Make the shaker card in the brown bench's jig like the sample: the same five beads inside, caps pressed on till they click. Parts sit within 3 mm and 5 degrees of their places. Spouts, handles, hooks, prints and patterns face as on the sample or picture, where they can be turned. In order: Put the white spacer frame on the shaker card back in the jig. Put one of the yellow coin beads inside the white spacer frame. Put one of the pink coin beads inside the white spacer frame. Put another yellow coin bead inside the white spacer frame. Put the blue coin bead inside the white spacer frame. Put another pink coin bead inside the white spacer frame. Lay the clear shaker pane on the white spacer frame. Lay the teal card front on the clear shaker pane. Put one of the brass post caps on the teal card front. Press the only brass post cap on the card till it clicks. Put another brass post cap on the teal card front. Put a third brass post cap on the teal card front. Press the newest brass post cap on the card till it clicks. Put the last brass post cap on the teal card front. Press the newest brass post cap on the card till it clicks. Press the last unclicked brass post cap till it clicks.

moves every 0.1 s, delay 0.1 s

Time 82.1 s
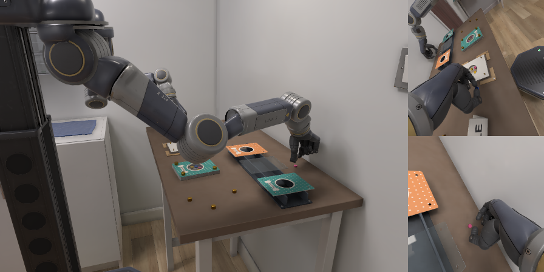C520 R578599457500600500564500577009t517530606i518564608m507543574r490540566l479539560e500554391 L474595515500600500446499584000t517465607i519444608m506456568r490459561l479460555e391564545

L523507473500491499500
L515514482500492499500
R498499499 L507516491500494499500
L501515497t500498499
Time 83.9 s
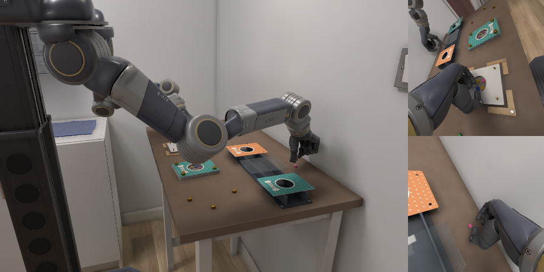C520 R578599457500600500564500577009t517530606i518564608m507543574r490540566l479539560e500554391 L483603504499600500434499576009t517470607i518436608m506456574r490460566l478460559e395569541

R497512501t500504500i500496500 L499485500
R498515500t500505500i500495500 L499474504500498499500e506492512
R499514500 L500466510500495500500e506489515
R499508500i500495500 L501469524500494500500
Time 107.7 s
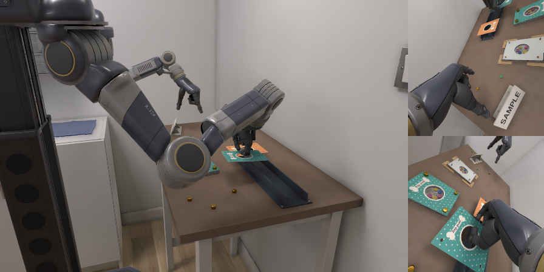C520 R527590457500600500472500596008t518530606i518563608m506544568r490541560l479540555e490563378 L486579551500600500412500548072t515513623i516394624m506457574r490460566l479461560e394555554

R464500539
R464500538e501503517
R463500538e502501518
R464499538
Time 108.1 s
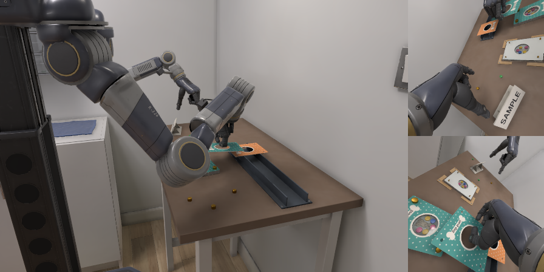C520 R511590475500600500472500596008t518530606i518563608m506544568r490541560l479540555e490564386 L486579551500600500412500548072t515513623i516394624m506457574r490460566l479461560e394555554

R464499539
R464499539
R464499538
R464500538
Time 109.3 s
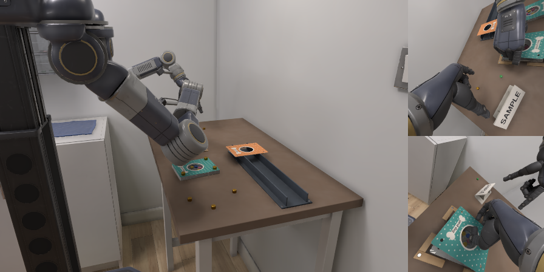C520 R480598510500600500472500596008t518530606i518563608m506544568r490541560l479540555e489564410 L486579551500600500412500548072t515513623i516394624m506457574r490460566l479461560e394555554

hold
hold
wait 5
R500502498503495500500
R500505497506491500500
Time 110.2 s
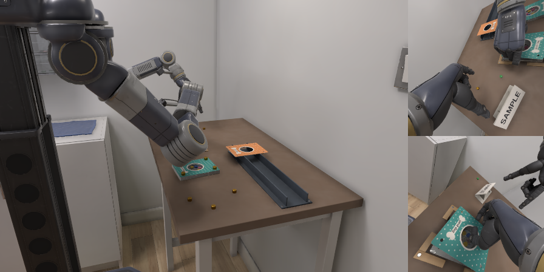C520 R480599510500600502469498595008t518530606i518563608m506544568r490541560l479540555e489565410 L486579552500600500412500548072t515513623i516394624m506457574r490460566l479461560e394555554

R500506497505492500500
R499507498503495500500
R500507499
R499506499501499500500t500501500i501496498
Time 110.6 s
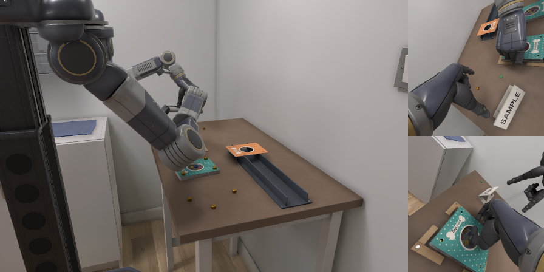C520 R481602510500600507461493592008t518530606i518563608m506544568r490541560l479540555e487566408 L486579551500600500412500548072t515513623i516394624m506457574r490460566l479461560e394555554

R499504499t500501500i500499499
Rt500499500i500501500
Rt500497500i500502500
Rt500496500i500504500
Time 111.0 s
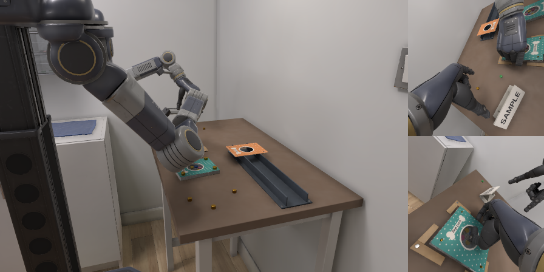C520 R480603510500600507461493592009t518529606i518564608m506544568r490541560l479540555e487567407 L486579551500600500412500548072t515513623i516394624m506457574r490460566l479461560e394555554

Rt499495500i499505500
Rt499494501i499505500m500500503r500500502l500500502
Rt499494501m500499505r500499504
Rt499495501i500501499m500499505r500499505
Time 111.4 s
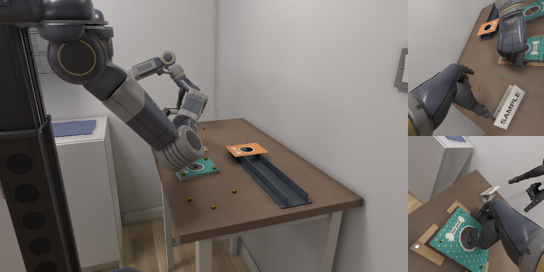C520 R480603510500600507461493592017t517524606i517569608m506544570r490541562l478540556e487567408 L486579551500600500412500548072t515513623i516394624m506457574r490460566l479461560e394555554

Rm500500504r500499503l500500502
Rt500497501r500500502
Rt500498501
R499500498t500499501r500500501l500500501
R499500498500500500500
Rt500500501
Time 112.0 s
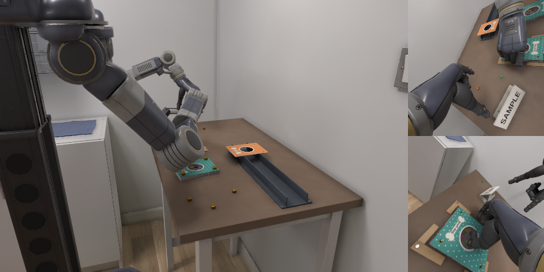C520 R480603510500600507461493592019t516522606i517569607m506544574r490540566l478540558e487567407 L486579551500600500412500548072t515513623i516394624m506457574r490460566l479461560e394555554

R499499499l501499501 Lt500496501i499504501
R499493499500501500500t501500501 Lt500488502i499512502
R501486496500502500500t501500501 Lt500489501i500514501
R505484487500503500500t501502500 Lt500488500i500514496
R510487477500505500500t500505499i500496500e502502481 Lt500490495i500512490
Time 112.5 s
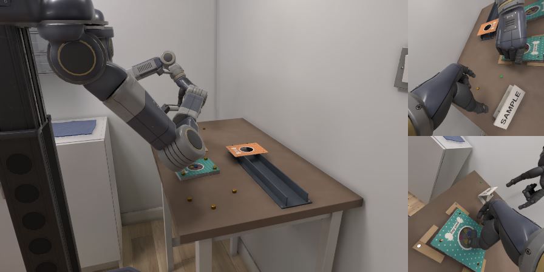C520 R482598507500600507463494593019t517522607i517569607m506544574r490540566l479539559e487567406 L486579552500600500412500548052t515500624i515409625m506457574r490460566l479461560e394555554

R516492464499507500500t500506499 Lt500488488i501513483
R520496454499507500500i500496500 Lt500488483i501511486
R522498450499508501500i500498500 Lt500491486i501510492
R523499450499508501500t500502500 Lt501488492i501510498
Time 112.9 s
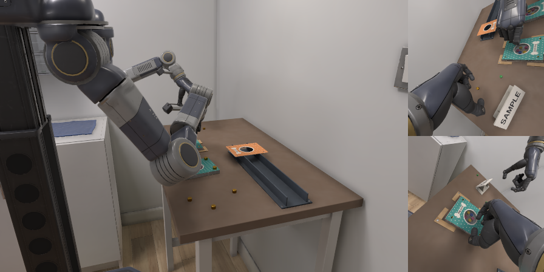C520 R490596489500600506474494597011t517528606i517565608m506544574r490540566l479539559e482571391 L486579551500600500412500548029t516485609i516425608m506457574r490460566l479461560e394555554

R523499450498509500500t500498500i500499500 Lt501489497i501511500
R523499449498509500500t500501499i500496499m500500498r500500498l500500499e478509471 Lt502489499i501505500
R524499449498509500500t500499500i500499500m500499500r501500500l500499500e477507474 Lt501495500i500500499
R524499449498510500500t500503499i500497499m500500499r500500499l500500499e477506479 Lt500502500i501502499m500500499r500499499l500500499
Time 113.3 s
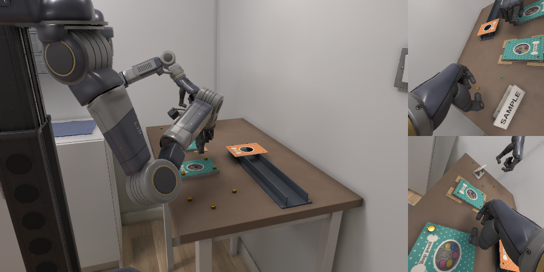C520 R500596467501600504488496599010t517529606i518563607m506544573r490540565l479539559e471576378 L486579551500600500412500548013t517473606i517433607m506457574r490460566l479461560e394555554

R524499449498510500500t501501501i500502501m500500502r500500501l500500501e478505482 Lt499505500i500502500m500499500r500499500l500499500
R524499449498509501500m500500501 Lt500499500
R524499449498509501500 Lm500500501l500500501
R524499449498509500500
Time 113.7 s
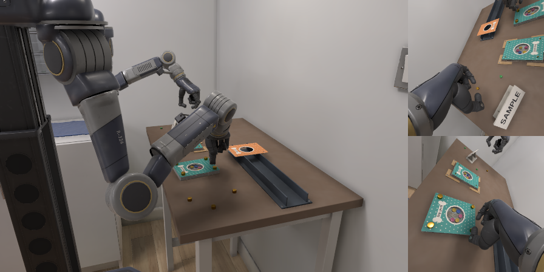C520 R511595445500600502503498600009t518530607i518565608m506543574r490540566l478539560e462578372 L486579551500600500412500548014t517474607i518435607m506456574r490459566l478461560e394555554

R523499449499509500500 Lt500500499i500501500
R522499451499508500500 Lt500498499i501504499m500500498r500500499l501500499
R519500458498507500500e498495487 Lt500499500i500501500m500500499l501500500
R515502467499506500500e500495488 Lt500497499i500502499m500500499l500500499
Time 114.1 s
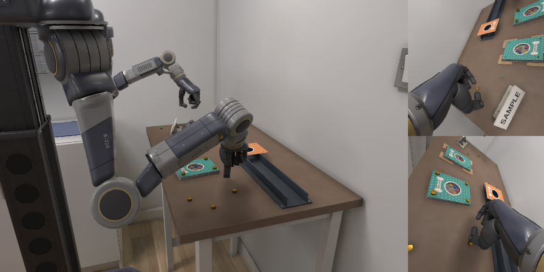C520 R520595424500600501516499599009t518530607i518565608m506543574r490540566l478539560e458577367 L486579551500600500412500548010t517472606i518437607m506457573r490459566l479461559e394555554

R509507480499505500500e497499496 Lt500499501i499498501m500500501r499500500l500500501
R503510491499503500500 Ll500500501
R500508497 Ll501500500
hold
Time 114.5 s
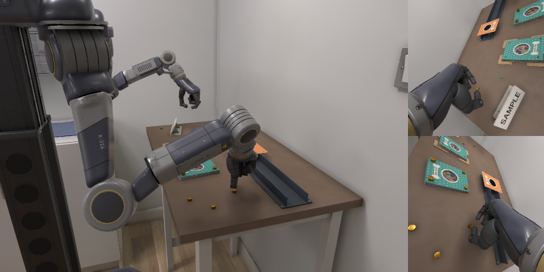C520 R523599419500600500521500598009t518530607i518565608m506543574r490540566l478539560e456578366 L486579551500600500412500548010t517471607i517435608m506457574r490459566l479461560e394555554

hold
hold
hold
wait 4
R500506500 L504502501500501500500
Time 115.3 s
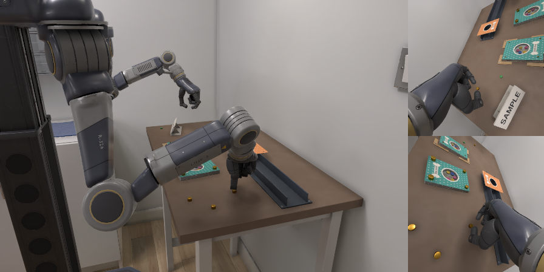C520 R523599419500600500520500598009t518530607i518565608m506543574r490540566l478539560e456578366 L486579551500600500412500548010t517471607i517435608m506457574r490460566l479461560e394555554

R500512501 L510506503500502500500
R499514500501501500500 L518510505500503499500
R499513500t499504500i500495500 L524515507501504499500
R499508500500500500500t499505500 L526520507501504500500e523497506
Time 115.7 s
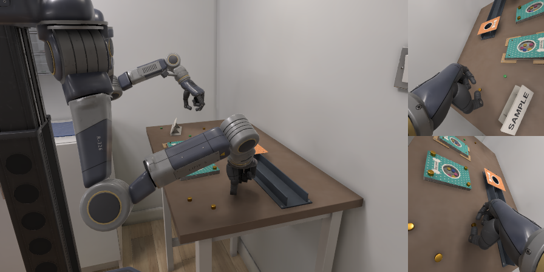C520 R523604419500600500521500598008t518530607i518564608m506543574r490540566l478539560e453579369 L494584554500600500415500552010t517471607i517435608m506457574r490460566l479461560e401555556

Ri501494500 L525523507500503500500e522497505
Ri501494500 L517524505500503499500
R499499499i501494500 L509524502
Rt501497499i500499499 L503520500500501500500
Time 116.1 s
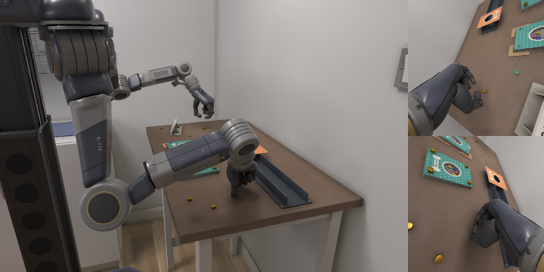C520 R523605419500600500521500598001t517534607i519557609m506543574r490540566l478539560e453579369 L502594556500600500417500555010t517471607i517435608m506457574r490460566l479461560e408556556

Rt501506495i501493495m500500498r500500499l501500499 L500514499500501500500
Rt502515491i503487490m500500497r500500497l501500497 L499507499
R499499499t503521488i504482488m500500497
R499492499t502518490i504484489m500500497r500500497
